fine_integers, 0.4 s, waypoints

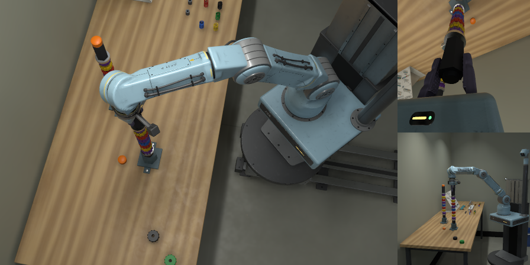R 645 -181 1126, 1 0 -100, 90 43 1, 35. Base. Camera 760 268 2211, -21 -27 -94, -80 60 1
64513,-18060,112598,16782,26433,60,3545,0,0,0

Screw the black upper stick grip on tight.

64504,-19442,112590,26337,17102,102,2363,-16,22,-3
